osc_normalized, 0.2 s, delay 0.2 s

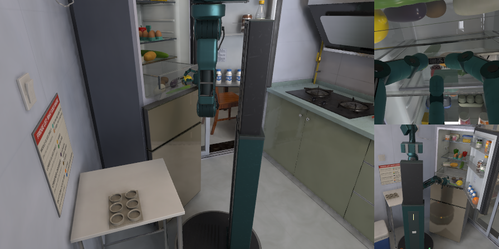R 237 -420 1163, 82 -55 -13, 51 61 61, 24, tips 0 -21 153, 18 10 152, -17 10 152. Base. Camera 16 1031 1529, 14 -90 -42, -99 -14 -2

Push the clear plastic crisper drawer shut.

[0.036, -0.017, 0.000, 0.000, 0.000, 0.000, 0.67, 0.000, 0.000, 0.000, 0.000, 0.000, 0.000, 0.000, 0.000, 0.000, 0.000, 0.000, 0.000]
